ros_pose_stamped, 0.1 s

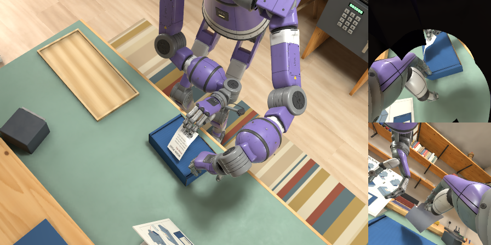R 466 129 899, 86 -20 -47, 45 -11 88, 0, tips 16 42 123, 20 51 126, 4 51 125, -12 55 121. L 555 251 872, 2 18 -98, 10 98 18, 52, tips 15 -14 125, 21 -80 125, 4 -80 125, -13 -81 121. Base. Camera 1123 380 2167, -46 -20 -87, -51 86 7
right_pose: {position: {x: 0.4658, y: 0.1288, z: 0.8993}, orientation: {x: 0.670, y: 0.533, z: 0.322, w: 0.403}}
right_gripper: {position: 0.0000}
right_thumb: {thumb_x: 0.0156, thumb_y: 0.0415, thumb_z: 0.1234}
right_index: {index_x: 0.0203, index_y: 0.0511, index_z: 0.1255}
right_middle: {middle_x: 0.0045, middle_y: 0.0508, middle_z: 0.1248}
right_ring: {ring_x: -0.0120, ring_y: 0.0551, ring_z: 0.1206}
left_pose: {position: {x: 0.5551, y: 0.2513, z: 0.8724}, orientation: {x: 0.051, y: 0.995, z: 0.089, w: 0.004}}
left_gripper: {position: 0.0515}
left_thumb: {thumb_x: 0.0149, thumb_y: -0.0137, thumb_z: 0.1245}
left_index: {index_x: 0.0207, index_y: -0.0803, index_z: 0.1254}
left_middle: {middle_x: 0.0039, middle_y: -0.0801, middle_z: 0.1254}
left_ring: {ring_x: -0.0128, ring_y: -0.0808, ring_z: 0.1214}
base: {forward: 0.0000, left: 0.0000, turn_left: 0.000}

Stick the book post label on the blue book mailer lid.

right_pose: {position: {x: 0.4655, y: 0.1293, z: 0.8843}, orientation: {x: 0.669, y: 0.535, z: 0.323, w: 0.403}}
right_thumb: {thumb_x: 0.0193, thumb_y: 0.0504, thumb_z: 0.1201}
right_index: {index_x: 0.0200, index_y: 0.0421, index_z: 0.1213}
right_middle: {middle_x: 0.0045, middle_y: 0.0492, middle_z: 0.1243}
right_ring: {ring_x: -0.0120, ring_y: 0.0547, ring_z: 0.1205}
left_pose: {position: {x: 0.5551, y: 0.2513, z: 0.8725}, orientation: {x: 0.051, y: 0.995, z: 0.089, w: 0.004}}
left_gripper: {position: 0.0517}
left_thumb: {thumb_x: 0.0150, thumb_y: -0.0134, thumb_z: 0.1245}
left_index: {index_x: 0.0207, index_y: -0.0805, index_z: 0.1255}
left_ring: {ring_x: -0.0127, ring_y: -0.0809, ring_z: 0.1215}
base: {forward: 0.0003, left: 0.0002, turn_left: 0.000}
